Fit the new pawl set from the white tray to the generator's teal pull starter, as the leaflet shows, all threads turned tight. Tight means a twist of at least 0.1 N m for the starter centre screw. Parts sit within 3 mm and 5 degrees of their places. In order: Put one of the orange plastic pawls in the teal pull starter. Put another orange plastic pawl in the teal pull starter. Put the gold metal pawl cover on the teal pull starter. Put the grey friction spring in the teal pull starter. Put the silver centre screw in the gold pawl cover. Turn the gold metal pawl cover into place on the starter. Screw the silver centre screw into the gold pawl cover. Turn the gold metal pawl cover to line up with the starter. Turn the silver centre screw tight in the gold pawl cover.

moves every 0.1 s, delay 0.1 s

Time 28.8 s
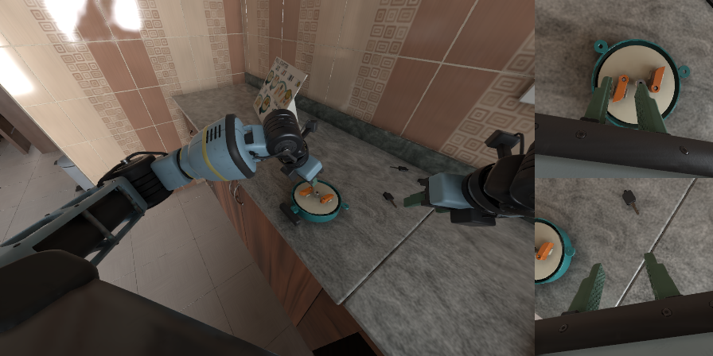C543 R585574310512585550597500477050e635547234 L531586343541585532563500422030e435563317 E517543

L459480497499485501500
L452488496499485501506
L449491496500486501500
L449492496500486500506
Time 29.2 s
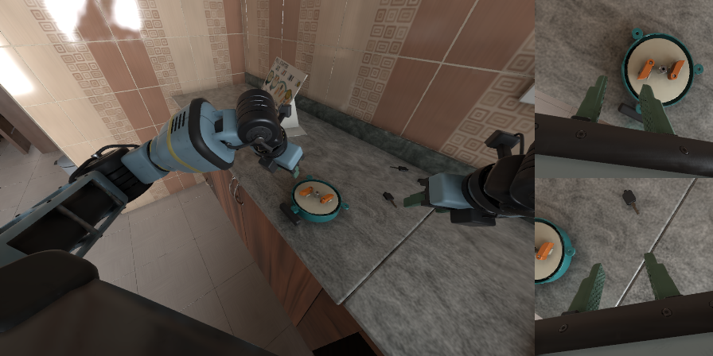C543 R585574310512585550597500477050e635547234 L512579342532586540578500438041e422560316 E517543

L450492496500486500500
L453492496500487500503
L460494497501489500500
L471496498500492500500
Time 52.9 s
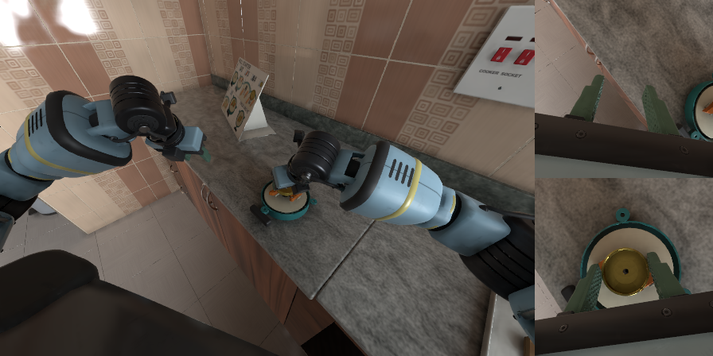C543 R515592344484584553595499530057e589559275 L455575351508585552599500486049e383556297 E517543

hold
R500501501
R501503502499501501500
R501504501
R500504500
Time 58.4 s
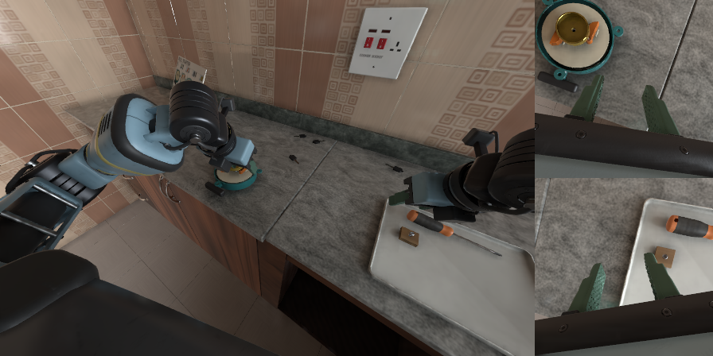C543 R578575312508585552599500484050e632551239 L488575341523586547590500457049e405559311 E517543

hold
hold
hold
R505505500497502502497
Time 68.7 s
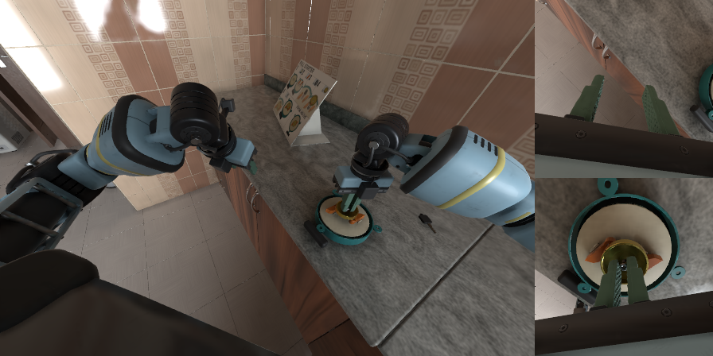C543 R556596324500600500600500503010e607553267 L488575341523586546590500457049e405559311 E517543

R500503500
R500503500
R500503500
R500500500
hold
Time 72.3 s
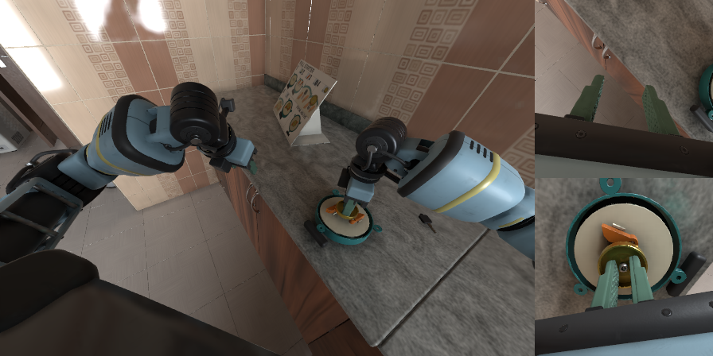C543 R556598324501600501456501410016e606556267 L488575341523586546590500457049e405559311 E517543

R501503500499499500500
hold
hold
R500502500500478500500
R500502500500456500500
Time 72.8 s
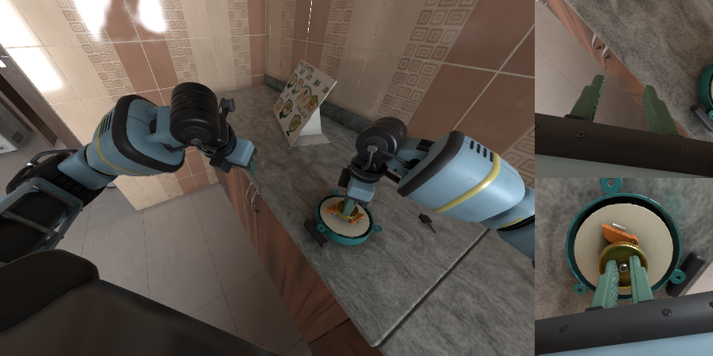C543 R556597324500600500460500408016e606555267 L488575341523586546590500457049e405559311 E517543

R501501500500447500500
R500501500500447500500
R500500500500447500500
R500500500499446501500
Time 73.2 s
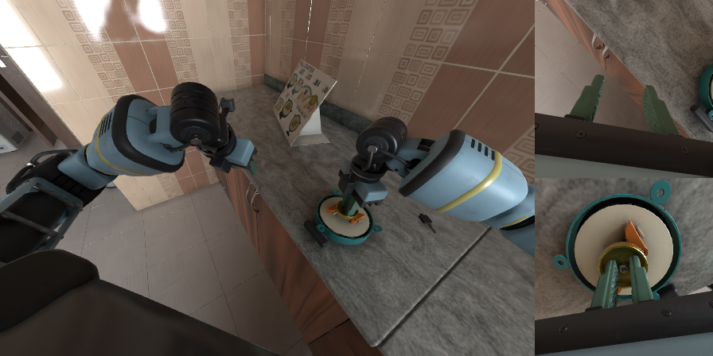C543 R556597324501600500535500406016e607554267 L488575341523586546590500457049e405559311 E517543

R500499501500446501500
R500499501500447500500
R500498500500447500500
R500498500500446500500
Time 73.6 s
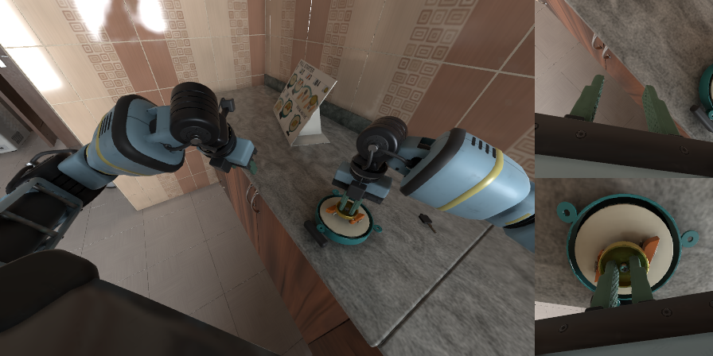C543 R556597324501600500591499460016e607552267 L488575341523586546590500457049e405559311 E517543

R500499500500447501500
R500499500500447501500
R500499500500446500500
R500499500500446500500
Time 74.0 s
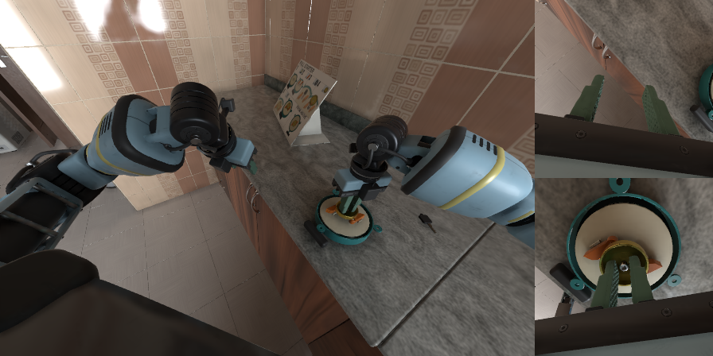C543 R556597324500600500593500537016e607551267 L488575341523586546590500457049e405559311 E517543

R500500500500447501500
R500500500500447501500
R500500500500447501500
R500500500500447500500
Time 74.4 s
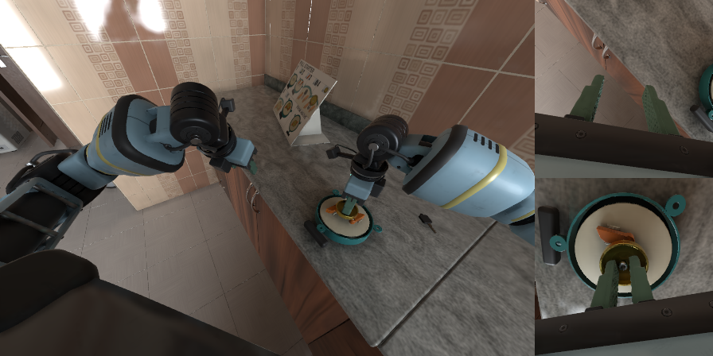C543 R556596324500600500539500592016e607550267 L488575341523586546590500457049e405559311 E517543

R500500500500446500500
R500500500500446500500e501495500
R500500500500447501500
R500500500500447501500
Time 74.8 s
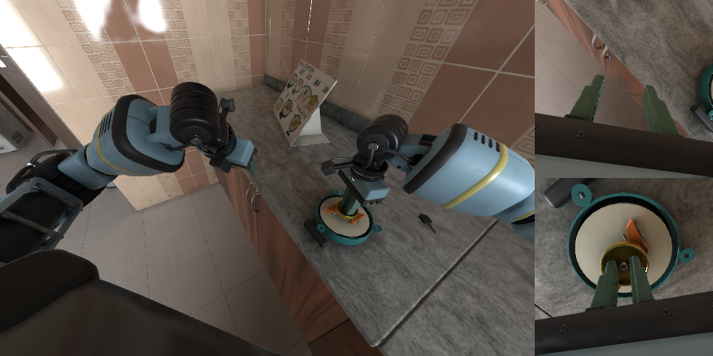C543 R556596324501600500461500592016e608549267 L488575340523586546590500457049e405559311 E517543

R500500500500446500500
R500500500500446500500
R499500500500447500500
R500500500500447500500
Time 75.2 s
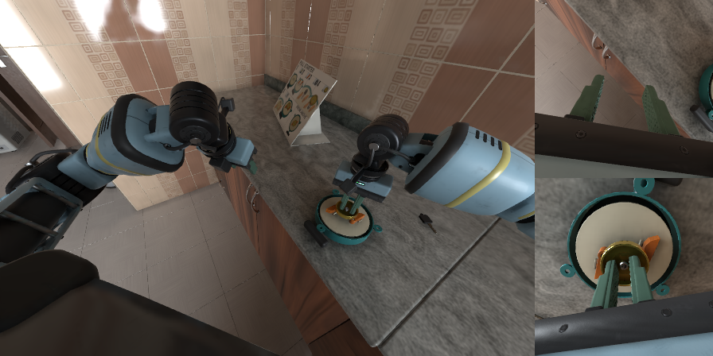C543 R556596324500600500407500537016e608548267 L488575340523586546590500457049e405559311 E517543

R500500500500447500500
R500500500499450500500
R500501500499468500500
hold
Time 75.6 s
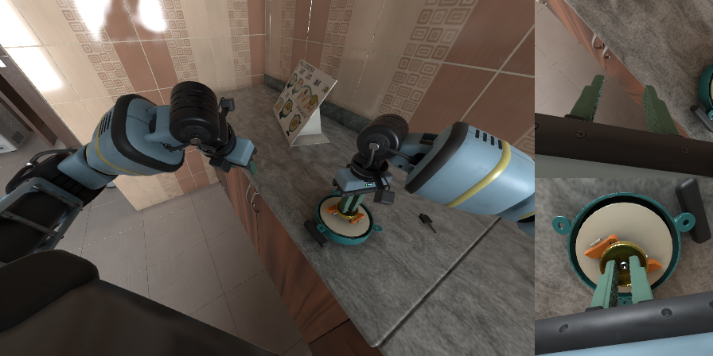C543 R556596324501600500406501465016e607548267 L488575340523586546590500457049e405559311 E517543

R500500500
hold
R500500500500500500484
R500500500
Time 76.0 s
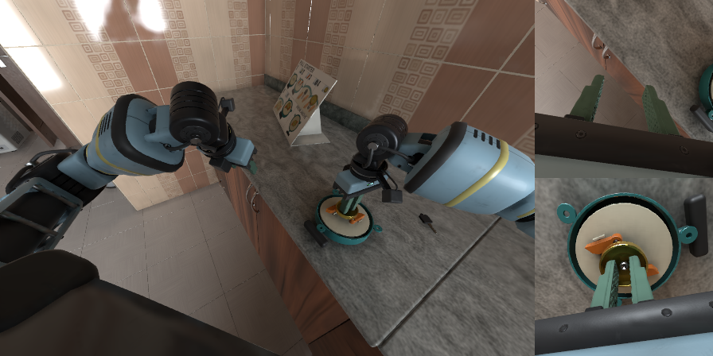C543 R556596324501600500408501462014e607548267 L488575340523586546590500457049e405559311 E517543

hold
hold
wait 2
R500501500500522500500
R500501500501544500500
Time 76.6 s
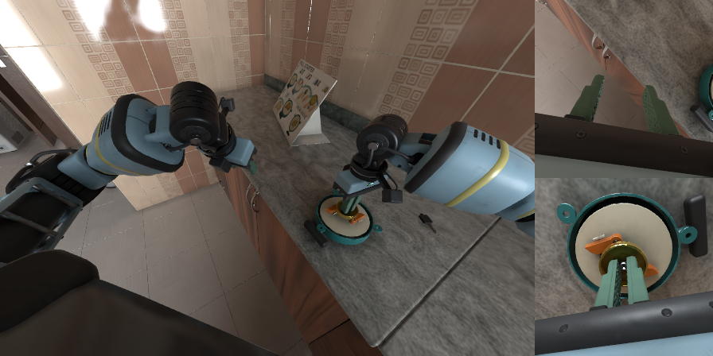C543 R556596324501600500406501465010e607548267 L488575340523586546590500457049e405559311 E517543

R500501500500553500500
R500501500500553500500e500499500
R500501500500553499500
R500501500500553499500
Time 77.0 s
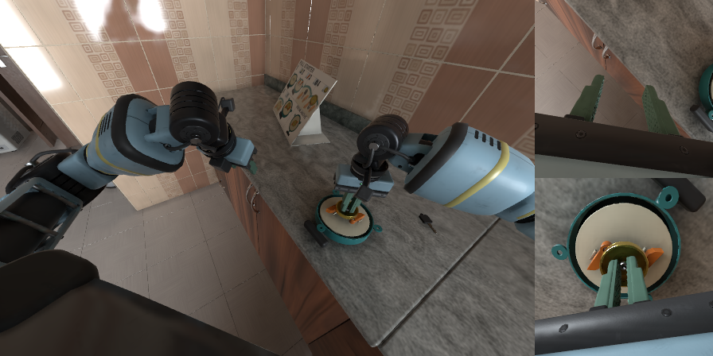C543 R556597324500600500408500540010e607548267 L488575341523586546590500457049e405559311 E517543

R500501500500553500500
R500501500500554500500
R500501500500554500500
R500501500500553499500
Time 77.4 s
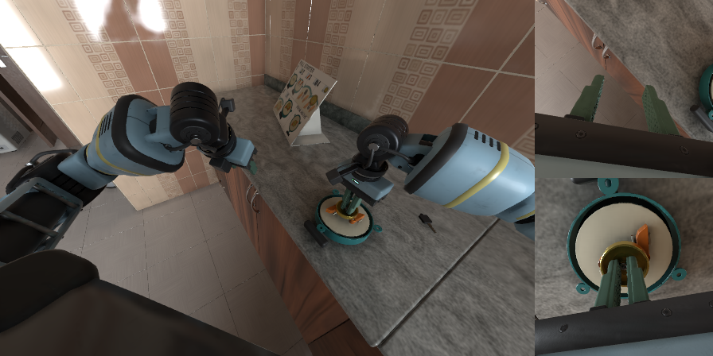C543 R556597324500600500465500594010e608549267 L488575341523586546590500457049e405559311 E517543

R500501500500553499500
R500501500500553500500
R500501500500553500500
R500502500500554499500
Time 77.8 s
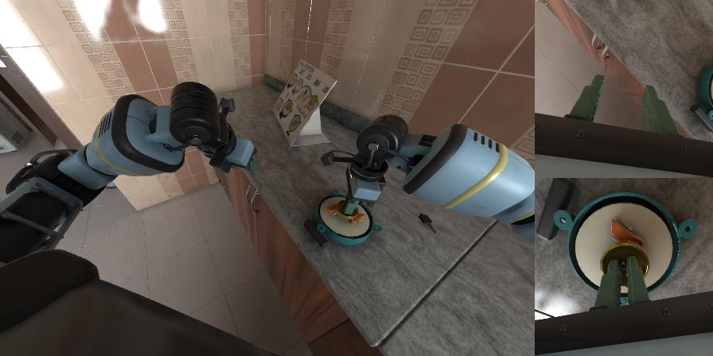C543 R556597324500600500541500591010e607550267 L488575341523586546590500457049e405559311 E517543

R500502500500554499500
R500502500500553500500
R500502501500553500500
R500502501500553499500
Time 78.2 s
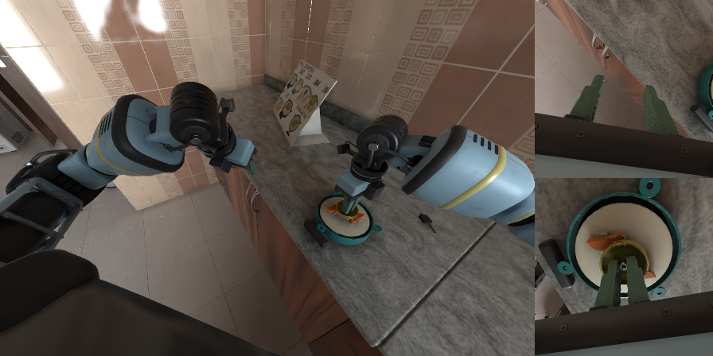C543 R556597324500600500594500534010e607552267 L488575341523586546590500457049e405559311 E517543

R500502501500553499500e500500500
R500502501500553499500
R500502500500554499500
R500502500500554499500
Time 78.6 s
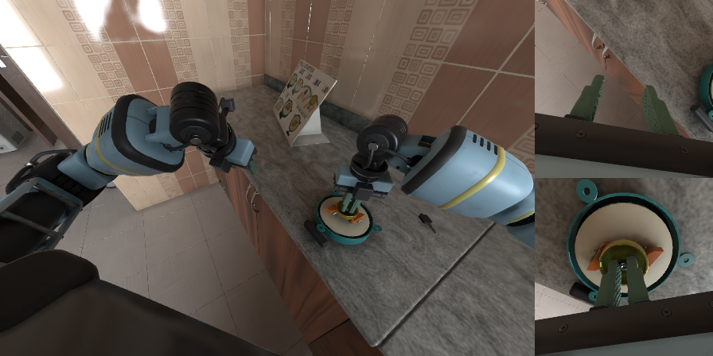C543 R556597324501600500591499458010e607552267 L488575341523586546590500457049e405559311 E517543

R500502500500553500500
R500502500500553500500
R500502500500553499500
R500502500500553499500
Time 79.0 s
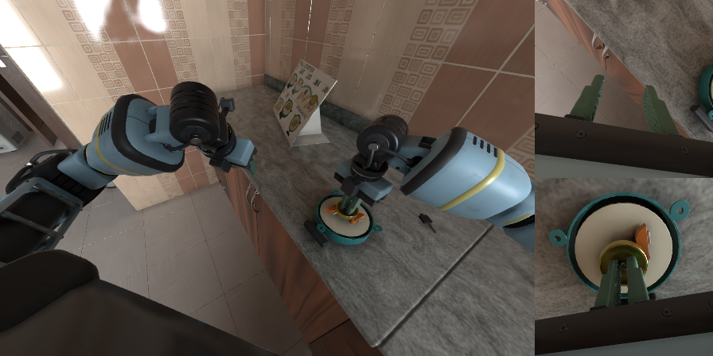C543 R556597324500600500533500406010e607554267 L488575341523586546590500457049e405559311 E517543

R500502500500553500500
R501502500500550500500
R501502500500532500500
hold
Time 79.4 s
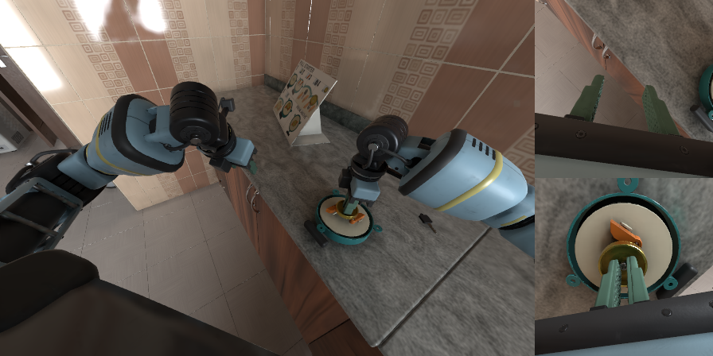C543 R556597324500600500461500408010e606555267 L488575341523586546590500457049e405559311 E517543

hold
hold
R500500500500500500500
hold
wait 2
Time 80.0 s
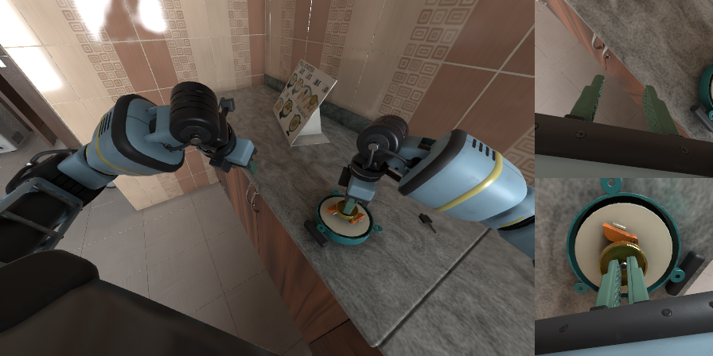C543 R556597324500600500457500410010e606555267 L488575340523586546590500457049e405559311 E517543

R500500500500500500510
R500500500500500500506
hold
hold
R500500500500491500500
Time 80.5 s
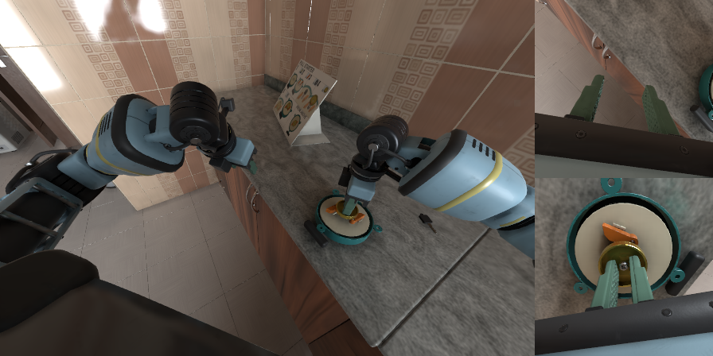C543 R556597324500600500457500410016e606555267 L488575341523586546590500457049e405559311 E517543

R501500500500471500500
R501500500500455500500
R500501500500448500500
R500501500500446500500
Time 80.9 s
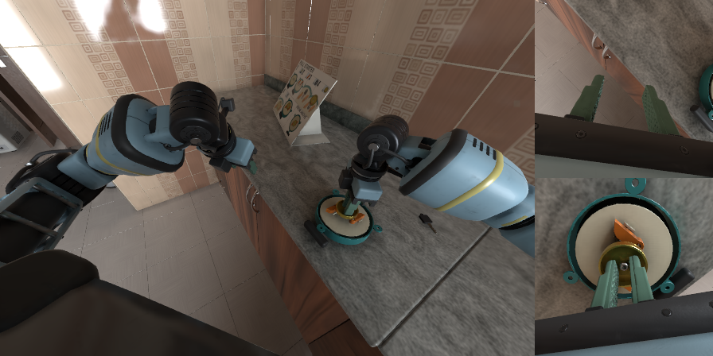C543 R556597324500600500503500400016e607554267 L488575341523586546590500457049e405559311 E517543

R500500500500446500500
R500499500500447500500
R500500500500447501500
R500500500500447501500
